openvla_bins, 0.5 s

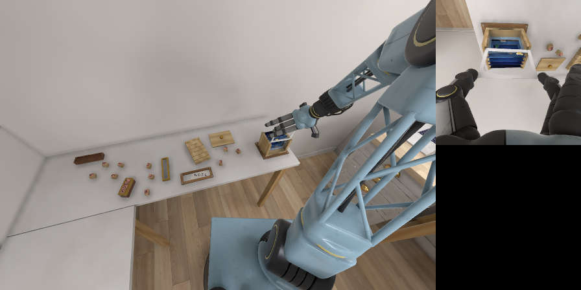R 371 -88 833, -20 28 94, -96 14 -25, 128, tips 0 -77 176, 30 122 160, 0 74 178, -30 121 160. Camera 825, 0 -63 -78

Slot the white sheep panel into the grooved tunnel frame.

129 132 133 130 132 126 209 128 128 128 128 128 128 128 128 128 128 128 128
